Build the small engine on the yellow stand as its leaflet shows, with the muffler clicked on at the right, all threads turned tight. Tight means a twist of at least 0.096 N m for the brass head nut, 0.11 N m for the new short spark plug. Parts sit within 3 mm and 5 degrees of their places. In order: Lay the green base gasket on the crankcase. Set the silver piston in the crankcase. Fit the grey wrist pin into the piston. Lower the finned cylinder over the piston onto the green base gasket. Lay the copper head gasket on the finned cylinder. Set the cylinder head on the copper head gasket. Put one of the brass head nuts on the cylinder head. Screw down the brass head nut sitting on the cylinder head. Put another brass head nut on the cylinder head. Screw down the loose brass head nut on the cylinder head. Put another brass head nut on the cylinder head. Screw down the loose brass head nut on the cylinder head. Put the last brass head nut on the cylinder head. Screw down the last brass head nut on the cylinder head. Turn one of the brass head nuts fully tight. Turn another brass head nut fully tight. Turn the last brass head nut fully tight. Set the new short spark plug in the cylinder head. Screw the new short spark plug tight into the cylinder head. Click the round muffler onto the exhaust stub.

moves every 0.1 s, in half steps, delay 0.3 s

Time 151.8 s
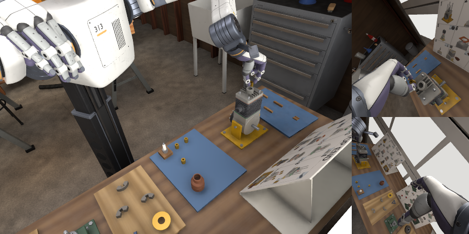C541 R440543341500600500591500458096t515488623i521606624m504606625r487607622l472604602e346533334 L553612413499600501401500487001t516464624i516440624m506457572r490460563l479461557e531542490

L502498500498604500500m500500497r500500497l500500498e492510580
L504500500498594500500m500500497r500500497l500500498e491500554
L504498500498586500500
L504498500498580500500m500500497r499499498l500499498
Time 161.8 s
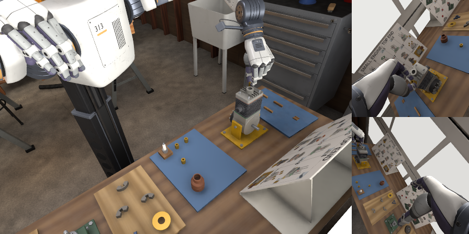C541 R440543341500600500591500458096t515488623i521606624m504606625r487607622l472604602e346533334 L553612413500600500484500599002t516465624i516441625m506455563r490458556l478458551e530549515

L500496500500488500500t500496499i501503499
L500494500500466498500t500501500i500499500
L500492500502442498500t500503500i499497500
L498494500502430500500e496470490
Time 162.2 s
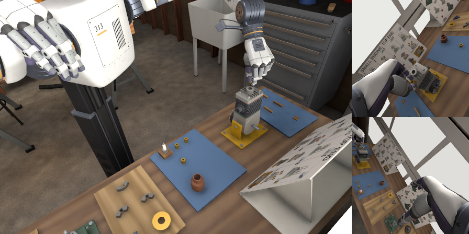C541 R440543342500600500591500458096t515488623i521606624m504606625r487607622l472604602e346533334 L553612413499600500483500598002t516466624i516441625m506455563r490457556l478458550e530548515

L498496500500422500500
L500498498500414500500t500502500m500502503r500502504l501502504
L502496498500408500500i500499500m500501504r500501504l501503504
L502500498500398500500m500501508r500502507l500501504e506482422
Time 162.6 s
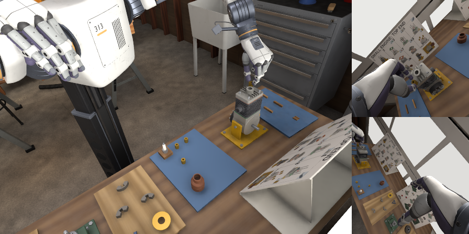C541 R440543342500600500591500458096t515488623i521606624m504606625r487607622l472604602e346534334 L553611414500600501446499584007t516468624i516438625m506455563r490457556l478458550e529542513

L500500498500388500500t499501500l500501502
L500502498502382500500i499499500m500500503r500501504l500500502
L498504500502382500500m500500502e499502392
L500508500502382500500m500500502r500500502l501500502
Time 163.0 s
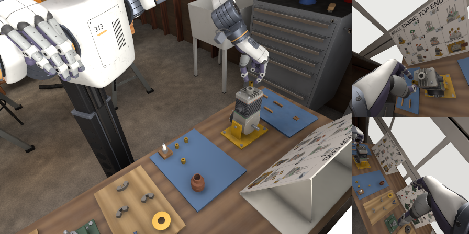C541 R440543342500600500591500458096t515488623i521606624m504606625r487607622l472604602e346533334 L553610413500600500402500521008t516470624i516437625m507457571r490460563l478460555e531539500

L500508500502396500500e492516412
L498506500502438502500m500500502l501500502e493512446
L498502502r500500501l500500502
hold
